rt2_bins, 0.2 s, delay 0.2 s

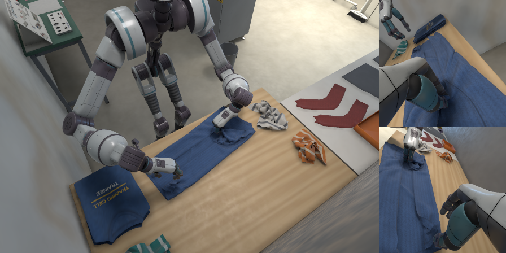R 630 -343 945, 1 0 -100, 50 87 0, 51, tips 21 22 153, 30 93 155, 6 93 155. L 523 70 832, 1 0 -100, -8 100 0, 0, tips 18 -44 155, 26 -62 154, 6 -61 155. Base. Camera 1043 -495 1971, -46 32 -83, 57 82 0

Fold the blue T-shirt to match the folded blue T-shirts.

0 128 128 128 128 128 128 146 128 128 128 128 128 128 128 128 128 128 129 134 128 128 128 255 128 128 128 128 128 128 128 128 128 128 128 128
